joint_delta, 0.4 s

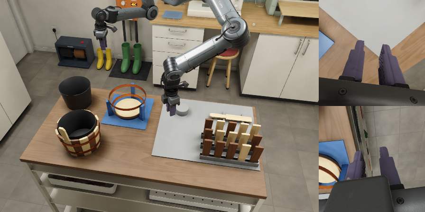R joints -18 -1 3 124 0 -106 43, 320 -260 280, 0 0 -100, -72 -70 0, 25. L joints 52 68 -90 103 -60 -21 104, 342 394 222, -2 2 -100, 28 96 1, 25. Torso joints 756. Base. Camera 996 1061 1155, -47 -55 -69, -76 65 1

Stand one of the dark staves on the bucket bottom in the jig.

R500501499500500500501500 L534627338522663540198500 B500500500
